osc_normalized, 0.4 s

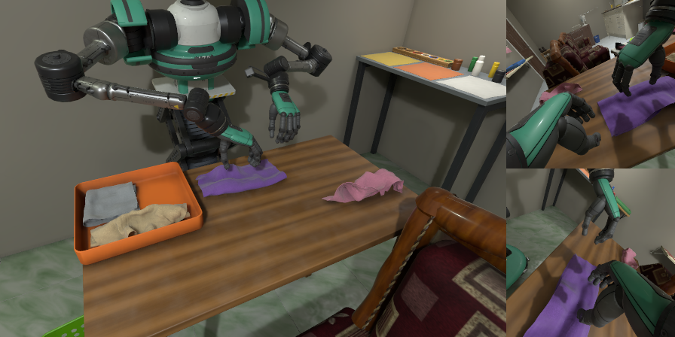R 476 -35 66, 1 1 -100, 7 100 1, 56, tips 15 11 125, 21 82 125, 4 82 126, -13 83 122, -27 84 109. L 424 116 87, 10 -26 -96, -99 0 -11, 29, tips 15 -25 124, 21 -69 125, 4 -69 125, -13 -70 122, -27 -72 109. Base. Camera 1140 -333 541, -73 38 -56, 46 89 1

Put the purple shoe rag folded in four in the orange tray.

[-0.006, 0.016, -0.175, 0.000, 0.001, 0.023, -0.17, 0.000, 0.000, 0.000, 0.000, 0.000, 0.000, 0.000, 0.000, 0.000, 0.000, 0.000, 0.000, 0.000, 0.000, 0.000, 0.000, 0.000, 0.000, 0.000, 0.000, 0.000, 0.39, 0.000, 0.000, 0.000, 0.000, 0.000, 0.000, 0.000, 0.000, 0.000, 0.000, 0.000, 0.000, 0.000, 0.000, 0.000, 0.000, 0.000, 0.000]
